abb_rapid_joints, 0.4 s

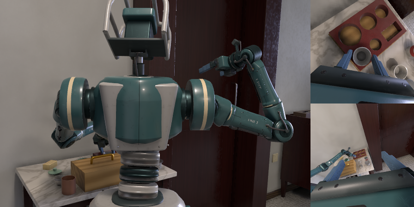R joints 11 67 64 135 -70 91 23, 294 -322 537, 82 46 -35, 45 -89 -10, 110. L joints 51 17 -46 59 -140 64 7, 663 154 67, 45 -16 -88, -33 -94 0, 59. Torso joints 455. Base. Camera -965 22 582, 99 -8 -14, -8 -100 2
T_ROB_R: MoveAbsJ [11.3,67.3,64.3,135.1,-70.0,91.1,23.0], vmax, fine, tool0;
T_ROB_R: g_MoveTo 110.0;
T_ROB_L: MoveAbsJ [51.3,17.2,-46.4,58.9,-139.7,63.6,7.4], vmax, fine, tool0;
T_ROB_L: g_MoveTo 58.8;
Set_torso [454.8];
Set_base [0.0,0.0,0.0];

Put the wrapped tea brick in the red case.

T_ROB_L: MoveAbsJ [52.0,17.9,-46.2,60.9,-139.4,65.7,8.1], vmax, fine, tool0;
T_ROB_L: g_MoveTo 67.6;
Set_base [-0.1,0.0,0.0];
